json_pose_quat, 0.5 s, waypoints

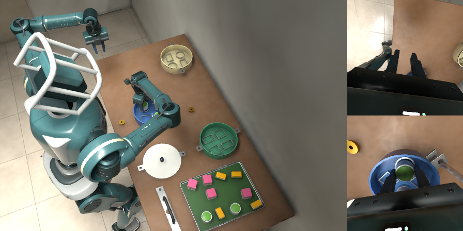R 398 100 52, 0 0 -100, 86 51 0, 43. L 364 399 227, 0 0 -100, 94 -34 0, 28. Base. Camera -53 -742 1435, 32 42 -85, 78 -62 -1
{"right": {"position": [0.398, 0.100, 0.052], "rotation": [0.001, 0.493, 0.870, -0.002], "gripper": 0.043}, "left": {"position": [0.364, 0.399, 0.227], "rotation": [0.000, -0.819, -0.573, 0.002], "gripper": 0.028}, "base": [0.000, 0.000, 0.000]}

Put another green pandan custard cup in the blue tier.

{"right": {"position": [0.398, 0.100, 0.039], "gripper": 0.041}}
